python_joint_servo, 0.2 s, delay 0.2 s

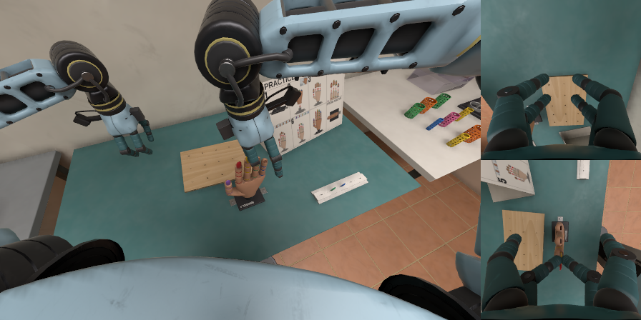R joints 123 12 -95 108 -64 95 64, 340 -6 278, 11 -20 -97, -88 -47 0, 112, tips 19 -66 131, 19 66 131, -19 7 128, -19 -6 128. L joints 117 80 -109 121 -82 94 59, 389 323 199, 0 0 -100, 95 31 0, 33, tips 19 24 131, 19 -25 131, -19 -24 131, -19 24 131. Torso joints 659. Base. Camera 123 9 566, 55 6 -83, 10 -99 0
right.servo_j([2.150, 0.215, -1.656, 1.879, -1.117, 1.659, 1.121])
right.gripper.move(0.112)
right.move_thumb(0.019, -0.066, 0.131)
right.move_index(0.019, 0.066, 0.131)
right.move_middle(-0.019, 0.007, 0.128)
right.move_ring(-0.019, -0.006, 0.128)
left.servo_j([2.048, 1.391, -1.901, 2.120, -1.426, 1.648, 1.034])
left.gripper.move(0.033)
left.move_thumb(0.019, 0.024, 0.131)
left.move_index(0.019, -0.025, 0.131)
left.move_middle(-0.019, -0.024, 0.131)
left.move_ring(-0.019, 0.024, 0.131)
torso.move(0.659)
base.move(0.000, 0.000, 0.000)

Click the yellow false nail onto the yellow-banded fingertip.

right.servo_j([2.135, 0.215, -1.662, 1.891, -1.142, 1.645, 1.087])
right.move_thumb(0.019, -0.065, 0.131)
right.move_middle(-0.019, -0.008, 0.120)
right.move_ring(-0.019, 0.008, 0.119)
left.servo_j([2.047, 1.390, -1.901, 2.118, -1.426, 1.647, 1.033])
left.move_ring(-0.019, 0.025, 0.131)
